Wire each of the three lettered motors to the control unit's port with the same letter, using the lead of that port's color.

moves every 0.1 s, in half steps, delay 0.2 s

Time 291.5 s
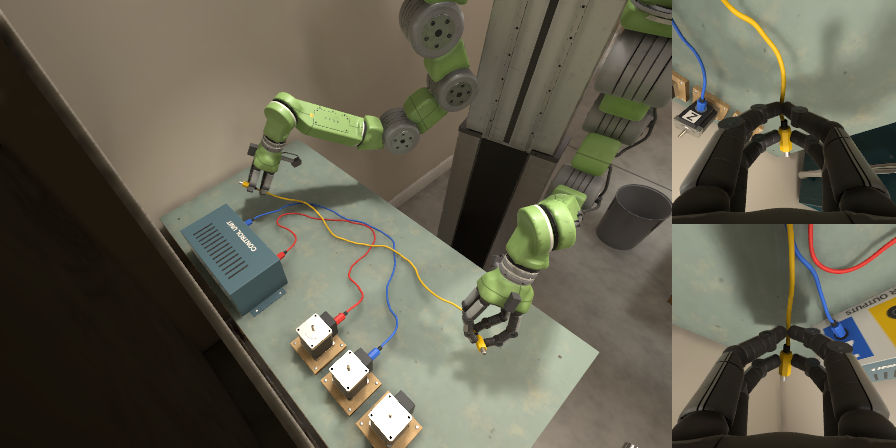C550 R428677434452588492511497401000t519496647i518512648m482514645r482489645e530649450 L555677320468590469593524473000t519503647i518491647m482490645r482514645e621654391

R553518453510468484500 L463516477502532484500
R549518457512470484500e502484494 L465518479504532482500e473494473
R543518457511470482500 L465520477503532480500
R533516459511470480500 L465520477507530480500
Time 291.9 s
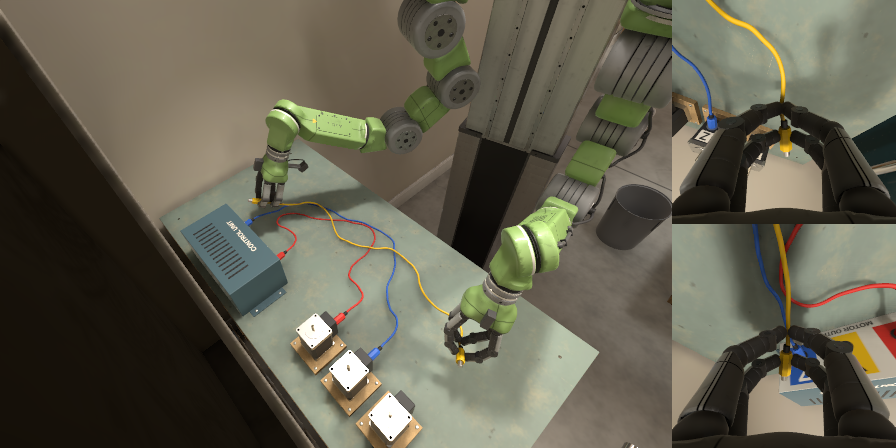C550 R437681423463592487535500406000t519496647i518512648m482514645r482489645e531647449 L547680315471593477586514451000t519503647i518491647m482490645r482514645e613652382

R523520461513472480500 L465520475507530480500
R513518464513472480500 L465518475509528480500
R505518466513474480500 L467518477509528480500
R497516470513476480500 L469516477511526480500
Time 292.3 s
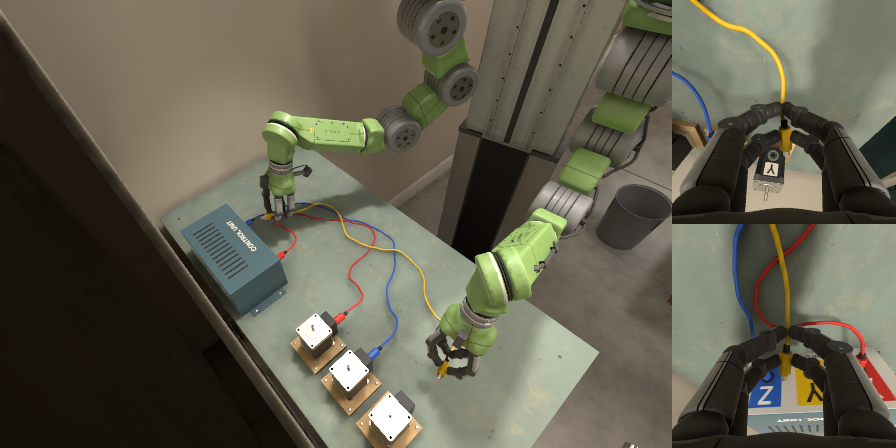C550 R445685413481598490556503417000t519496647i518512648m482514645r482489645e526643445 L538686309482598488573504431000t519503647i518491647m482490645r482514645e599646369

R491514472511478480500 L473514479511522480500
R489510480510482484500 L480508483510516484500
R492506488508488488500 L488506490506512488500
R496502496 L496502496
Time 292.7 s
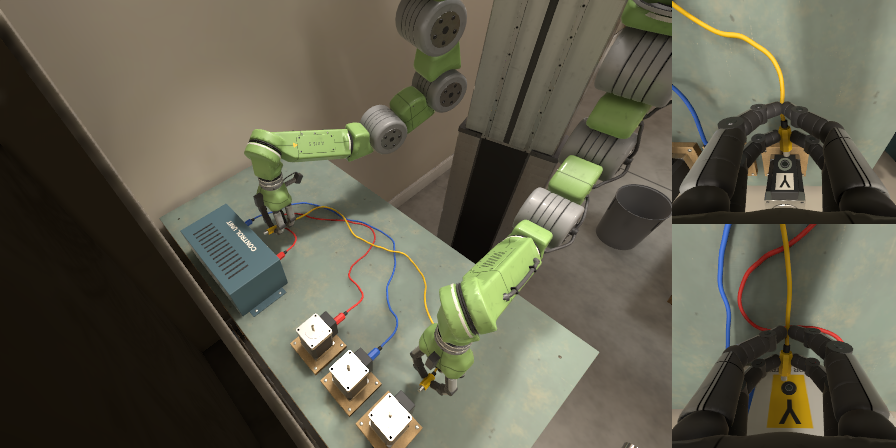C550 R444689408495600497568501427000t519496647i518512648m482514645r482489645e517639441 L533689305495600497561501421000t519503647i518491647m482490645r482514645e590640361

R500498500 L502498500
hold
hold
hold
